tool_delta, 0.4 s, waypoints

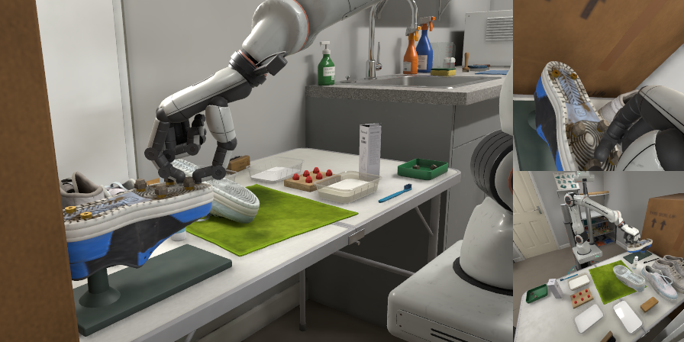R -117 213 782, -12 99 1, -99 -12 -2, 2, tips 25 50 155, 25 81 158, 9 64 89, -14 61 79, -31 60 72. Base. Camera 1072, -1 24 97, 100 3 0

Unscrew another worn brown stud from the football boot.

R502501502500505468499t497510495i503487493m500499500r500500500l501499501 B500500500
